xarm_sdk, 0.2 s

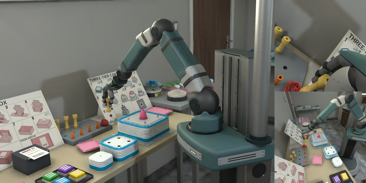R 319 -594 915, 5 -13 -99, 37 -92 14, 11, tips 15 32 125, 24 58 125, 7 56 126. Base. Camera 622 1074 1413, -26 -93 -25, -96 28 -5
arm.set_servo_cartesian([318.5, -594.1, 915.0, 171.9, -0.1, 22.1])
arm.set_gripper_position(94)
arm.move_thumb(15.3, 31.7, 124.7)
arm.move_index(24.1, 58.5, 125.3)
arm.move_middle(6.8, 56.2, 125.7)
base.move(0.0, 0.0, 0.0)

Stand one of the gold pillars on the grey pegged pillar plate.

arm.set_servo_cartesian([266.9, -584.4, 914.9, 171.9, -0.1, 18.1])
arm.set_gripper_position(0)
arm.move_thumb(15.1, 36.9, 123.6)
arm.move_index(23.4, 57.5, 125.6)
arm.move_middle(6.5, 52.8, 124.4)
base.move(0.2, 0.0, 0.0)
